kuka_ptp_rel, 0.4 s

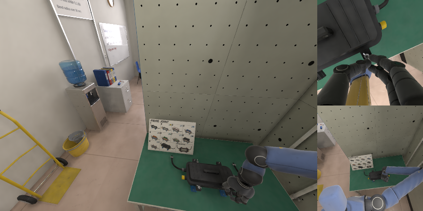R joints 85 68 -120 136 -70 -28 -87, 412 -389 138, 1 -7 -100, -46 -89 6, 0, tips 0 -8 175, 15 7 177, -15 4 176. Torso joints 895. Base. Camera 142 4 928, 81 12 -57, 14 -99 -1

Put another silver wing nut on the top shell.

PTP_REL {A1 -0.12, A2 -0.02, A3 -0.02, A4 -0.07, A5 0.10, A6 -0.10, A7 -0.07}
SET_thumb({thumb_x 0.0, thumb_y -4.0, thumb_z 2.8})
SET_index({index_x 0.0, index_y 2.1, index_z 0.9})
SET_middle({middle_x 0.0, middle_y 2.7, middle_z 1.5})
